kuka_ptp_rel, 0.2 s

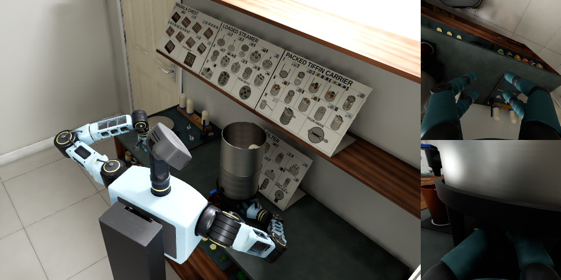R joints 36 35 -63 55 -20 61 142, 521 -106 38, 23 97 -9, 97 -22 10, 0, tips 18 24 126, 19 35 141, -19 35 131, -19 -10 139. L joints 96 90 -78 136 -89 91 136, 384 309 281, 29 0 -96, 0 100 0, 43, tips 19 30 131, 19 -30 131, -19 -29 131, -19 29 131. Torso joints 763. Base. Camera -555 -498 1317, 69 37 -62, 50 -87 5

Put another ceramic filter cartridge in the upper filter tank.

R: PTP_REL {A1 0.07, A2 0.24, A3 0.08, A4 -0.70, A5 0.11, A6 0.90, A7 -0.12}
L: GRIP(43.3)
